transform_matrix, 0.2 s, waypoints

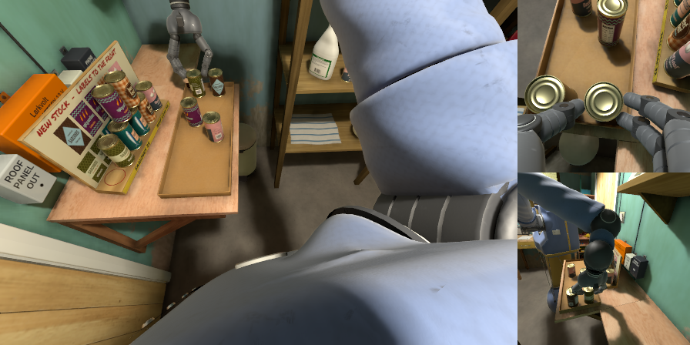R 858 -114 88, -42 14 -90, 31 95 0, 48, tips 0 -38 176, 15 36 178, -15 29 178. Base. Camera 121 -33 500, 49 -23 -84, -42 -91 0
matrix: -0.852 0.312 -0.420 0.858 0.279 0.950 0.139 -0.114 0.442 0.001 -0.897 0.088; gripper: 0.048; thumb: 0.000 -0.038 0.176; index: 0.015 0.036 0.178; middle: -0.015 0.029 0.178
base: 0.000 0.000 0.000

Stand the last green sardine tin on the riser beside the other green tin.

matrix: -0.853 0.312 -0.420 0.858 0.279 0.950 0.139 -0.113 0.442 0.001 -0.897 0.088; gripper: 0.046; middle: -0.015 0.024 0.178
